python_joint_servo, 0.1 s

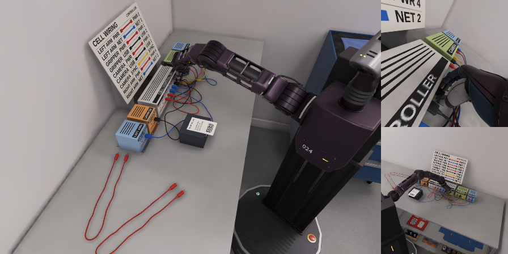R joints 137 65 110 59 -14 32 -95, 59 -764 55, 7 -11 -99, -85 -52 -1, 18, tips 13 24 105, 20 54 106, 6 55 105, -9 34 55, -18 32 50. Torso joints 633. Base. Camera 743 69 831, -46 -50 -73, -74 68 0
arm.servo_j([2.385, 1.140, 1.917, 1.033, -0.248, 0.553, -1.653])
arm.gripper.move(0.018)
arm.move_thumb(0.013, 0.024, 0.105)
arm.move_index(0.020, 0.054, 0.106)
arm.move_middle(0.006, 0.055, 0.105)
arm.move_ring(-0.009, 0.034, 0.055)
arm.move_little(-0.018, 0.032, 0.050)
torso.move(0.633)
base.move(0.000, 0.000, 0.000)

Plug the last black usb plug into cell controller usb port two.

arm.servo_j([2.385, 1.141, 1.917, 1.032, -0.248, 0.553, -1.653])
arm.gripper.move(0.000)
arm.move_thumb(0.013, 0.027, 0.104)
arm.move_index(0.020, 0.050, 0.106)
arm.move_middle(0.006, 0.049, 0.105)
arm.move_ring(-0.009, 0.034, 0.054)
arm.move_little(-0.018, 0.033, 0.049)
